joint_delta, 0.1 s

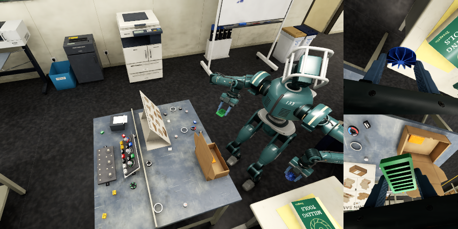R joints 74 54 -49 132 74 -103 58, 421 -197 1083, 50 9 -86, -17 99 0, 50. L joints 55 90 -63 135 78 -78 46, 327 342 925, 16 0 -99, 0 100 0, 53. Torso joints 387. Base. Camera 1222 330 2009, -39 -56 -73, -82 57 1

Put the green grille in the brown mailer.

R500500500500500499500495 L500501500501499501501495 B538523445
